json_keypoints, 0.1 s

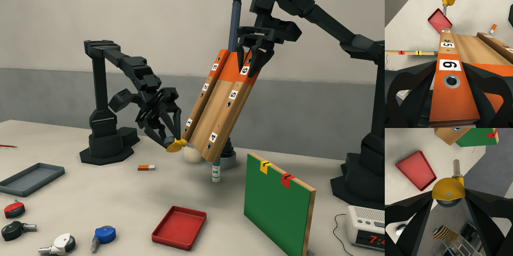R 368 -44 225, 39 57 -72, 26 68 68, 46. L 230 109 377, 13 -21 -97, -73 -68 5, 37. Camera 945 215 469, -89 -32 -32, -33 94 -1
{"right": {"points": [320.8, -112.0, 311.4, 359.4, -66.3, 202.2, 376.7, -21.3, 247.1]}, "left": {"points": [213.7, 134.9, 493.3, 208.9, 90.1, 378.5, 250.7, 128.7, 375.8]}}

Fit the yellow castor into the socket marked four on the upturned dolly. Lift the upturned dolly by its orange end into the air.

{"right": {"points": [317.5, -109.1, 309.1, 357.4, -60.0, 203.4, 372.2, -21.8, 241.5]}, "left": {"points": [219.3, 125.8, 484.0, 220.6, 85.7, 368.6, 254.2, 116.1, 367.4]}}
